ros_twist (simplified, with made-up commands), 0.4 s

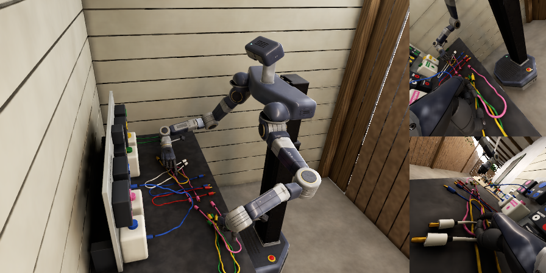R 495 -118 -9, 0 31 -95, -1 95 31, 0, tips 33 78 94, 28 110 121, 6 40 64, -10 38 59, -22 37 54. L 338 473 86, 0 1 -100, 7 100 1, 15, tips 17 -26 106, 17 -68 108, 6 -43 75, -10 -40 66, -21 -39 60. Base. Camera 653 1220 1014, -22 -83 -51, -97 24 2

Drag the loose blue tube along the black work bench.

right_twist: {linear: {x: 0.000, y: 0.000, z: 0.000}, angular: {x: 0.00, y: 0.00, z: 0.00}}
right_gripper: {position: 0.000}
right_thumb: {thumb_x: -0.003, thumb_y: 0.000, thumb_z: 0.000}
right_index: {index_x: 0.000, index_y: 0.000, index_z: 0.000}
right_middle: {middle_x: 0.000, middle_y: 0.000, middle_z: 0.000}
right_ring: {ring_x: 0.000, ring_y: 0.000, ring_z: 0.000}
right_little: {little_x: 0.000, little_y: 0.000, little_z: 0.000}
left_twist: {linear: {x: 0.046, y: -0.140, z: 0.017}, angular: {x: 0.00, y: 0.00, z: 0.02}}
left_gripper: {position: 0.014}
left_thumb: {thumb_x: 0.003, thumb_y: -0.002, thumb_z: 0.001}
left_index: {index_x: 0.000, index_y: 0.000, index_z: 0.000}
left_middle: {middle_x: 0.000, middle_y: 0.000, middle_z: 0.000}
left_ring: {ring_x: 0.000, ring_y: 0.000, ring_z: 0.000}
left_little: {little_x: 0.000, little_y: 0.000, little_z: 0.000}
cmd_vel: {linear: {x: 0.000, y: 0.000}, angular: {z: 0.000}}
